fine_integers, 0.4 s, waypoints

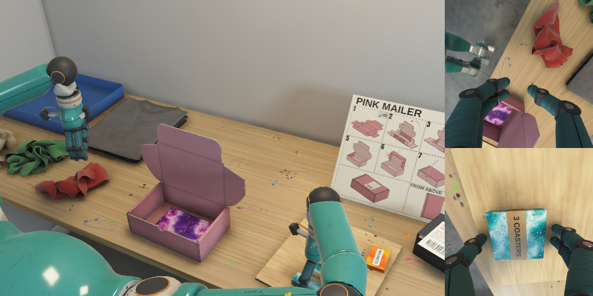R 456 -427 25, 0 -1 -100, 98 -20 0, 107, tips 0 -63 145, 12 61 147, -12 61 147. L 430 236 217, 0 0 -100, 88 47 0, 29, tips 0 23 145, 12 -23 147, -12 -23 147. Base. Camera -320 -630 954, 71 41 -57, 47 -88 -4
45582,-42700,2483,24323,19779,-135,10683,0,-6279,14546,1152,6136,14665,-1152,6092,14682,43030,23568,21700,16212,26881,-66,2852,0,2295,14507,1151,-2255,14692,-1151,-2281,14670,0,0,0

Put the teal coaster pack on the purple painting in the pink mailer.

45582,-42706,2452,24344,19798,-174,8045,0,-4903,14550,1152,4675,14654,-1152,4658,14673,43052,23556,21693,16214,26884,-66,2845,0,2361,14469,1151,-2243,14698,-1151,-2269,14675,-1,-1,0
